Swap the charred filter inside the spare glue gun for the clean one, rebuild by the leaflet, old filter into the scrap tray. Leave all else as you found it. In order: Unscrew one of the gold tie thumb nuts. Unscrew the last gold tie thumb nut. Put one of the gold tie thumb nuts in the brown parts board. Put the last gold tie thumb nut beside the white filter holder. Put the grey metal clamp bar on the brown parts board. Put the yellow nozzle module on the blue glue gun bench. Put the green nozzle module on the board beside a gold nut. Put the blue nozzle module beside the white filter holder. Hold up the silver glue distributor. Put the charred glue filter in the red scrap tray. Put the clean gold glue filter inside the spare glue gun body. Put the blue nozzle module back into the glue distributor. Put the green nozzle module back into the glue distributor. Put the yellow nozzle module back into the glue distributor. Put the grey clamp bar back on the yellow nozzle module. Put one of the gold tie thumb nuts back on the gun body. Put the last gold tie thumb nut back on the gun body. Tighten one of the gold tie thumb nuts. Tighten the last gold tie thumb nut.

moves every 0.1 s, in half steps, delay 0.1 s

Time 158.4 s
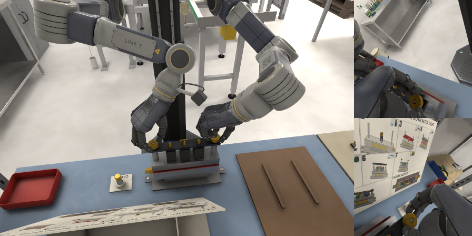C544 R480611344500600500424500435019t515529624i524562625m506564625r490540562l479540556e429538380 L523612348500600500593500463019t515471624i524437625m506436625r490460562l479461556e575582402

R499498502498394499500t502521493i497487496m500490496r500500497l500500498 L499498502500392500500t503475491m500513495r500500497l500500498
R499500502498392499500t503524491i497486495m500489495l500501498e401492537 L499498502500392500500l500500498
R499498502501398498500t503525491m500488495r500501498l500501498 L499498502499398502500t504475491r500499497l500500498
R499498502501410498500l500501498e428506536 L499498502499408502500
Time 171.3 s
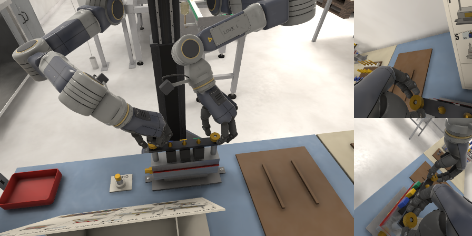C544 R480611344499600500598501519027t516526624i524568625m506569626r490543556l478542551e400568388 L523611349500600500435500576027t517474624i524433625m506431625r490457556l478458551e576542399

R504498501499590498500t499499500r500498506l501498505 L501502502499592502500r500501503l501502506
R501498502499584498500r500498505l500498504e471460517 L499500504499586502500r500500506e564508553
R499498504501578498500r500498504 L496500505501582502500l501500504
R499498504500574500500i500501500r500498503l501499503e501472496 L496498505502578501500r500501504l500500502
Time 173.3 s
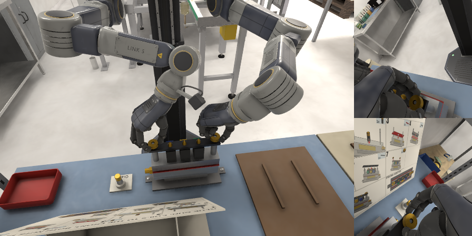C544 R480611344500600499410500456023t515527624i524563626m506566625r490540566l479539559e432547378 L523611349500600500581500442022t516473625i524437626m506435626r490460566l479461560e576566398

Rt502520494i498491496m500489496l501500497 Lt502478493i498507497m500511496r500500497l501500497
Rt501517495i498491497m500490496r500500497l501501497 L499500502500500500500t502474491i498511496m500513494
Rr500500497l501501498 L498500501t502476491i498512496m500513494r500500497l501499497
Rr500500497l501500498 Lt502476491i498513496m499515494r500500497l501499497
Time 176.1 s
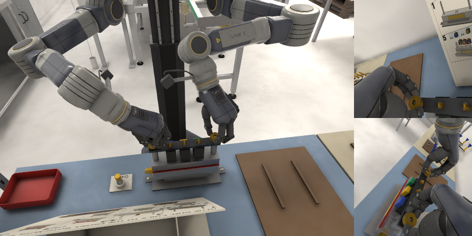C544 R480611344500600500597500523018t516531624i525563625m505564625r490543556l478541551e399568389 L523611348499600500433500574018t516470624i524438625m506436625r490458556l478458551e580557400

R503498503500410500500t500505499i499498500m500498500 L502502507502414499500t500495499i500502499m500503499
R503498505501444502500t500499500i500501500m500501500e565482474 L503500505502446501500t500501500i500499500m500499500e447420483
R503500505501514504500t500498500i500502500m499502500 L503500505500514500500t500502500i499498500m500498500e494378507
R501500504499576504500t499497500i500503500m500503500 L503498505499576502500t500503500i499497500m500497500e545428527
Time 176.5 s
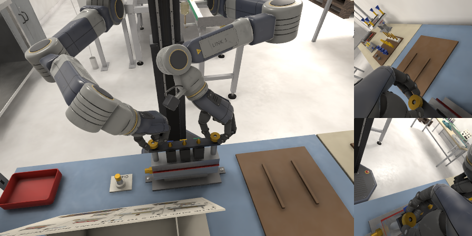C544 R481611344501600501574499567021t517528624i525565625m505565625r490543556l478541551e415566381 L523611348500600500406500533021t516472624i524437625m506435626r490458556l478458551e565551393

R498498506499602502500i500503500m500503500 L500500506502604501500t500503500i500496500m500496500
R499498504500606500500e415506547 L501498504500608500500i500497500
R501498502500600500500 L501498502499602502500i500498500
R501500502500592500500t500499500m500501500r500499502l500499501e450474530 L501498502499594502500r500501502l500501501
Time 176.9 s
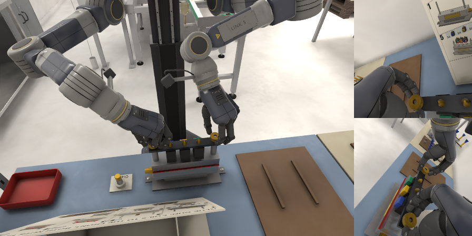C544 R480611344500600501600500498026t516526624i525568625m505568625r490543556l478541551e398568389 L523611349501600500453500588028t516475624i523433625m506431626r490458556l478458551e579540401

R501500502500586500500t499498500i499500500m501501500r500497503l500499503 L499498502499588502500t499500500i500499500r500503503l501503503
R499498504498580499500r500497504 L499498502499584502500r500502506l500502505
R499498504498576499500i499501500r500497503e496470501 L499498504499580502500r500501504l500501503e547514542
R501500502500574500500r500500505l500500502 L499496502498576501500r500500503l500500502
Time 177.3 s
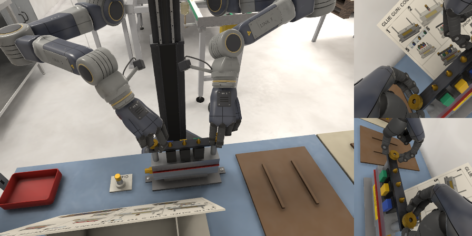C544 R480611344500600500579500439029t515525624i524568625m506569625r490540559l478540554e389560395 L523611349501600501516498599029t515476624i523431625m506431626r490460561l478461555e593543412

R501500502500572500500m500501500r500500505 L500496500498572501500r500500502l501500502
R502498501500570500500l501498503 L500496500498570501500r500500502
R500498500500570500500l501498503e541486472 L500496500498570501500r500500502e511528507
R499500502500572500500r500500502l501499503 L500498500499572502500r500500502l500500502
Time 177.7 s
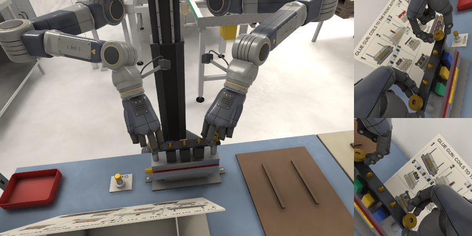C544 R480611344500600500536500407030t515525624i524569625m506569625r490540565l478539556e393556391 L523611349501600500565499576029t515476624i523431625m506431626r490460563l479461557e600548417

R499498502500574500500e560492464 L499498502499574502500r500500502e486622484
R499498502500582500500 L499500504500582500500l500500502e468626473
R499500502500594500500l500500501 L503502503501594498500r500500501
R499500502500602500500e599510463 L499500502500604500500
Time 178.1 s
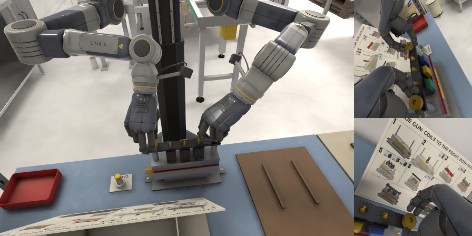C544 R480610344501600500477500403030t515525624i524569625m506570625r490540566l479539559e406554384 L523611349500600500597500526029t515476624i523431625m506431626r490460566l479461559e597567415

R499500504502606501500t500501500i500498500m500499500 L497498503500606500500t500498500i500501500m500502500
R499502504501594502500t500504500i500495500m500496500 L497498503498594499500t500495500i500504500m500506500
R498502506501576502500 L498498501498576499500
R498500506502548501500t500504500i500495500m500495500 L498496501499548498500t500495500i500505500m500506500
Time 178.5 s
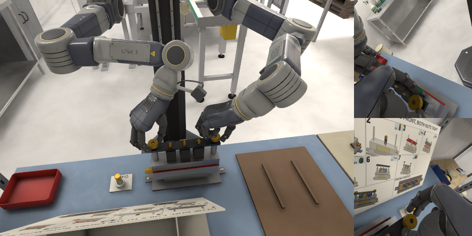C544 R480611344500600499418500443025t515526624i524566625m506567625r490540566l479539559e426558378 L523611349499600500589501454024t516473625i523433625m506434626r490460566l479461559e581567402

R499498504t500499500i500495500m500495500e527398501 L497496503499518498500t499500500i500505500m500501500e476490483
R499498504500504500500i500499500 Li500502500m500500499
Rt501506499i499496499m500498499r500501499 Lt500490497i500502499m500504498
Rt502517496i498493497m500495497r500500497l500501498 Lt502479494i499506498m499509497r500500497l500500498
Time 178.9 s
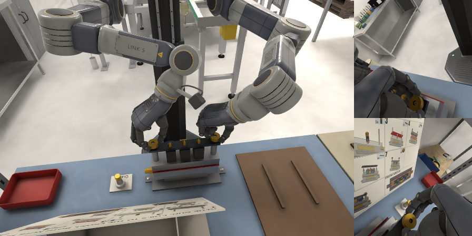C544 R480610344500600499410499457023t515526624i524564626m506564626r490540566l479539559e432546378 L523611349500600500581500442023t515475625i524437626m506436625r490460566l479461559e576566398

R499500502502496501500t502524492i498488496m500490495l501500497 L500498500t503471490i498510496m499513495l501500497
R499500502500466500500t503524491i498487495m500489495r500500497l501501497e484472506 L499498502500468500500i498511496r500500497e527502516
R499500502501424498500t503524492i498486496r500500497l501501498e451454513 L499498502500424500500t503474491i498512496m500513494r500500497l501499497
R499498502500400500500m500489496r500500497l501501498 L501498502500398500500r500500497
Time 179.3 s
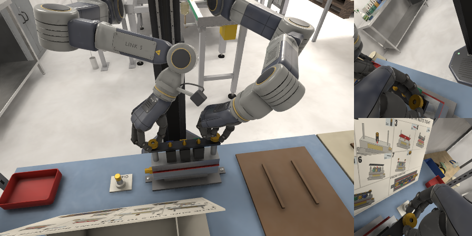C544 R480611344500600500420500440018t515530624i524563625m506563624r490540563l479539556e430544379 L523611348500600500591500458019t515471624i523436625m506437625r490460563l479461557e578566400

R499498502500394500500r500500497l500500498 L501498502500392500500l500500498e578514565
R500500500500398500500r500500497l500500498 L499496502500398500500r500500497l500500498
R499500502500406500500 L499498502500406500500e549482547
R501500502501412498500t502524491r500501497l500501498 L499498502498410499500t504475491r500499497l500499498
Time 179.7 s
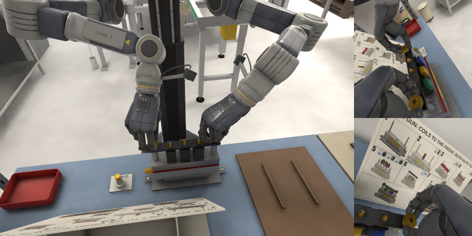C544 R480611344500600500485500401018t515529624i524563626m506563625r490540559l479540554e412539384 L523611349500600501594499533019t514471624i523437625m507437625r490460559l479460554e595568413

R501500502501418498500 L501496502498416499500
R501500502501422498500e444512530 L501498502500422500500
R501500502500424500500r499501499l500501499 L499498502500426500500r500499499l500499499e499476496
R501500502500430500500 L499498504498430499500
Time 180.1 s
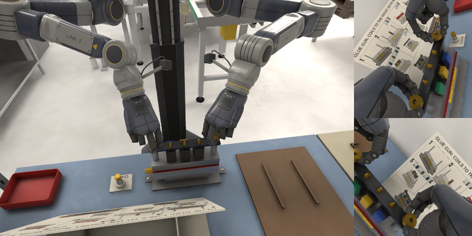C544 R480611344500600501546501411018t515530624i524563626m506563625r490541557l479541552e396541391 L523611349500600501557499582019t515471624i523436625m507437625r490459557l479459552e601560418

R501500502499432498500 L501498502498432499500
R501500502499432498500r500502499l500500499 L499496502500430500500t504475491r499499499e470482465
R501500502500430500500e493588496 L499496502501430498500
R501498502499428502500e511610489 L499498502499430498500
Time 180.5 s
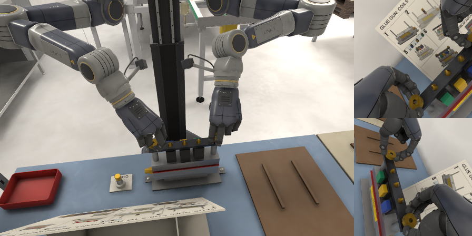C544 R480610344500600500584500445018t515529624i524563626m506562625r490542556l478542551e390548395 L523611349499600501508500600019t515470624i523436625m507437625r490458556l478458551e597557414

R501498502500422500500e531608484 L499498502499424498500
R501500502500412500500 L501496502500410500500
R501500502499400502500 L499498502500400500500e414506441
R501500502499394502500 L499498502501396498500e407498446
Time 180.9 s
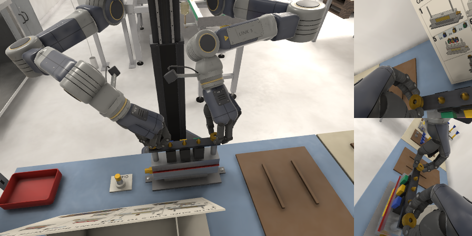C544 R480610344500600500600499505018t516529624i524563626m506562625r490543556l478542551e395568391 L523611349499600500447500585019t516471624i523436625m507437625r490458556l478458551e585556403

R501500502499398502500t501516495i498491497m500494497 L501498502502400499500t502483495i499508498m499509497r500499500
R501500502499414502500t500504499i500498499m500499499 L501498502502414499500t500496499i500502499m500502499r500499500
R501500504501450502500t499499500i500501500m500501500e553492481 L499496502501450498500t500501500i500499500m500499500r500501500e446414485
R501500504501520502500t499497500i500502500m500502500 L499498502501522498500t500502500i500497500m500497500r500501500e497374510
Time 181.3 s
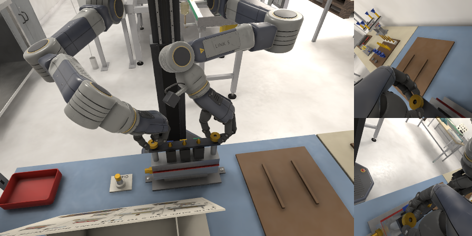C544 R481610344501600500574499567020t517529624i525564626m506563625r490543556l478542551e414566382 L523611349499600500406499533020t516471624i524435625m506436625r490457556l478458551e567558394

R499500504499580502500t499497500i500503500m500504500 L501496502500580500500t501503500i500497500m500497500
R497498503499604502500t500497500i500504500m500505500e409518545 L501498504500604500500t501503500i500495500m500496500
R499498504500604500500 L501498504499606502500i500498500
R501498504500598500500t500499500i499503500r500498502l500499502e436490538 L501498502500598500500t500502500m500498500r500501502l500501501
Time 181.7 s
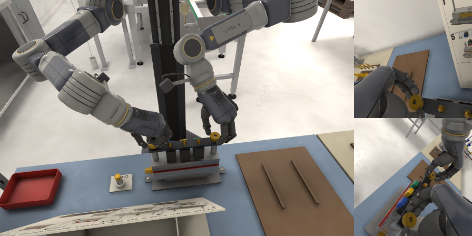C544 R480611344500600500599500516028t516525624i525568626m506567625r490543556l478542551e402569387 L523611349500600500439500580028t516475625i524431625m507433625r490459556l478458551e575541399

R503498503500592500500i499501500r500499504l500499503 L502498501500592500500t499500500r500501504l501503503
R501498502500586500500m500501500r500498507l501498506 L502498501499586502500m500499500l501502505
R499500504500580500500m500501501l500500504 L499498502499580502500i500499500r500500506e554512546
R499500504500576500500r500500504l500500502 L499500502499578502500r500500505
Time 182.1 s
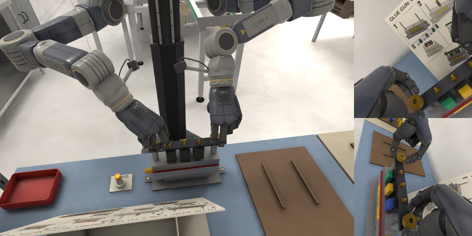C544 R480611344500600500586500449030t516524624i524570626m506569625r490541561l478540555e390565394 L523611349500600501503499600030t515476625i524432625m507431625r490460560l479461555e591541410

R501498502500574500500t499500500r500500502l500500502 L502498501499574502500r500500504l500500502
R501498502500572500500r500500502 L502498501499570502500l500500502e529530524
R502498501498570499500e529494477 L500498500498568501500r500500502
R500498500498570499500r500500502l501500501 L500498500498570501500l500500502
